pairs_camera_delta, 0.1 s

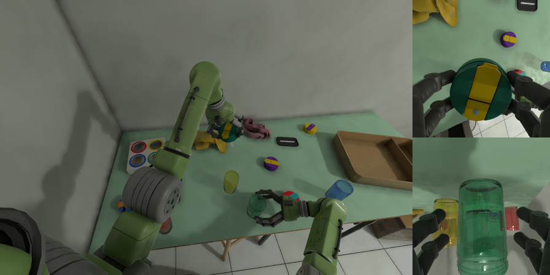R 223 294 746, -88 14 45, -22 71 -67, 89, tips 19 -52 147, 18 53 147, -18 52 147, -18 -52 147. L 82 -22 658, 34 53 78, 93 -9 -35, 60, tips 19 37 146, 18 -39 146, -18 -37 146, -18 36 146. Base. Camera 807, 0 -68 -73

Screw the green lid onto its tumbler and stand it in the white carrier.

R: position x=-10 y=+1 z=+4 rotation rx=+0.1 ry=+0.1 rz=+0.2 grip=-1 thumb thumb_x=+0 thumb_y=+0 thumb_z=+0 index index_x=+0 index_y=+0 index_z=+0 middle middle_x=+0 middle_y=+1 middle_z=+0 ring ring_x=+0 ring_y=+0 ring_z=+0 | L: position x=+0 y=+0 z=+0 grip=-15 thumb thumb_x=-1 thumb_y=-36 thumb_z=-13 index index_x=+4 index_y=+53 index_z=-24 middle middle_x=+4 middle_y=+51 middle_z=-23 ring ring_x=+4 ring_y=-50 ring_z=-22 | base forward=+0 left=+0 turn_left=+0.0
